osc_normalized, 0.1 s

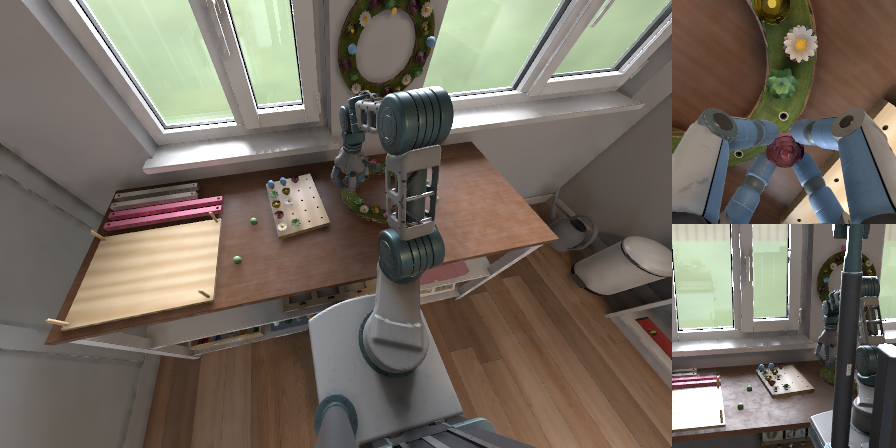R 588 -28 881, 0 0 -100, 12 99 0, 26, tips 0 -21 156, 22 0 156, 0 25 157, -24 0 157. Base. Camera 10 148 1489, 56 -12 -82, -21 -98 0

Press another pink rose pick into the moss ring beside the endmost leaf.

[0.000, 0.000, 0.000, 0.000, 0.000, 0.000, 0.85, 0.000, 0.000, 0.000, 0.000, 0.000, 0.000, 0.000, 0.000, 0.000, 0.000, 0.000, 0.000, 0.000, 0.000, 0.000]
